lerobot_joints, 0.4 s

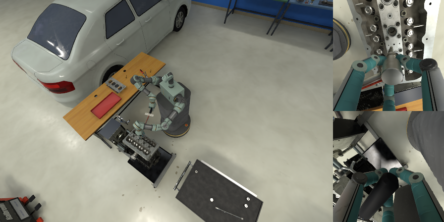R joints 130 9 -121 139 107 -63 11, 329 -49 948, 21 -2 -98, -60 79 -14, 5, tips 0 -10 147, 9 5 146, -9 5 147. L joints 88 20 -60 64 120 -141 -52, 652 191 1018, 16 5 -99, 79 60 16, 15, tips 0 24 145, 12 -5 146, -9 -3 145. Torso joints 321. Base. Camera 655 876 2515, -25 -43 -87, -78 62 -9
{"right_j1.pos": 129.7, "right_j2.pos": 8.9, "right_j3.pos": -121.1, "right_j4.pos": 139.3, "right_j5.pos": 107.3, "right_j6.pos": -62.9, "right_j7.pos": 11.5, "right_grip.pos": 3, "right_thumb_x.pos": 0.0, "right_thumb_y.pos": -10.3, "right_thumb_z.pos": 146.7, "right_index_x.pos": 9.2, "right_index_y.pos": 4.8, "right_index_z.pos": 146.2, "right_middle_x.pos": -9.2, "right_middle_y.pos": 5.1, "right_middle_z.pos": 146.9, "left_j1.pos": 87.7, "left_j2.pos": 20.3, "left_j3.pos": -60.1, "left_j4.pos": 64.2, "left_j5.pos": 119.8, "left_j6.pos": -140.7, "left_j7.pos": -52.3, "left_grip.pos": 10, "left_thumb_x.pos": 0.0, "left_thumb_y.pos": 23.7, "left_thumb_z.pos": 145.3, "left_index_x.pos": 11.6, "left_index_y.pos": -4.6, "left_index_z.pos": 145.9, "left_middle_x.pos": -9.1, "left_middle_y.pos": -3.0, "left_middle_z.pos": 145.0, "t1.pos": 320.7, "forward.pos": 0.0, "left.pos": 0.0, "turn_left.pos": 0.0}

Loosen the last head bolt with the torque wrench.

{"right_j1.pos": 129.9, "right_j2.pos": 9.0, "right_j3.pos": -121.0, "right_j4.pos": 139.5, "right_j5.pos": 107.5, "right_j6.pos": -62.9, "right_j7.pos": 11.6, "right_grip.pos": 1, "right_thumb_x.pos": 0.0, "right_thumb_y.pos": -8.1, "right_thumb_z.pos": 145.6, "right_index_x.pos": 9.3, "right_index_y.pos": 4.8, "right_index_z.pos": 146.2, "right_middle_x.pos": -9.1, "right_middle_y.pos": 1.9, "right_middle_z.pos": 146.3, "left_j1.pos": 87.8, "left_j2.pos": 20.3, "left_j3.pos": -60.2, "left_j4.pos": 64.3, "left_j5.pos": 119.9, "left_j6.pos": -140.8, "left_j7.pos": -52.2, "left_grip.pos": 19, "left_thumb_x.pos": -1.0, "left_thumb_y.pos": -12.0, "left_thumb_z.pos": 122.6, "left_index_x.pos": -15.4, "left_index_y.pos": 17.4, "left_index_z.pos": 120.9, "left_middle_x.pos": 19.9, "left_middle_y.pos": 21.0, "left_middle_z.pos": 116.0, "t1.pos": 320.8, "forward.pos": 17.6, "left.pos": 6.1, "turn_left.pos": 0.1}
